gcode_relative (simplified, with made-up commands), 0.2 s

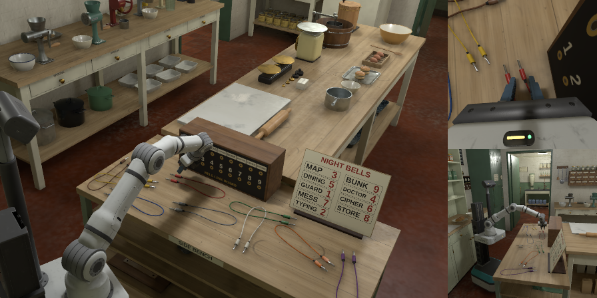R 673 356 60, -15 48 -86, 96 28 -1, 27. Base. Camera -282 -1109 1297, 53 65 -54, 80 -60 6

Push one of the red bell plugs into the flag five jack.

G91 G1 X-1.7 Y7.8 Z-10.4 A0.0 B0.0 C0.2 S32.2
